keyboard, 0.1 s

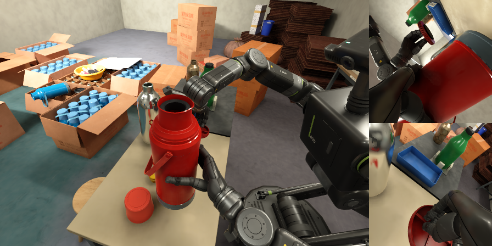R 47 454 561, -7 99 -10, 23 11 97, 0, tips 16 39 124, 21 53 126, 3 52 125, -12 50 121, -27 49 109. L -7 390 302, -96 0 27, -27 0 -96, 96, tips 0 3 123, 21 -128 110, 4 -127 114, -13 -126 110, -29 -120 90. Camera 634, 2 62 79, 100 -4 0

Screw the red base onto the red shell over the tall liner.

R> d1 r19 w7 q3 j1 L> a5 r15 w16 q1
